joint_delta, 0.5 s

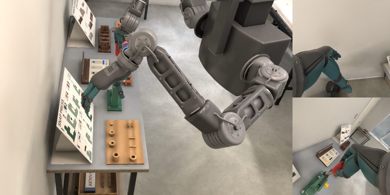R joints -3 121 -25 137 67 -77 146, 311 -493 372, 1 0 -100, -8 -100 0, 13, tips 14 26 125, 16 65 125, 6 43 73, -10 41 65. L joints 83 28 -48 87 51 -102 40, 633 159 642, 0 0 -100, -100 0 0, 96, tips 15 12 123, 21 -106 124, 4 -106 125, -13 -107 122. Torso joints 546. Base. Camera 911 862 1319, -39 -65 -65, -90 42 12

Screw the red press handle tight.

R421426621418631364641505t500495500i500504500m500500500r500500500 B500500500
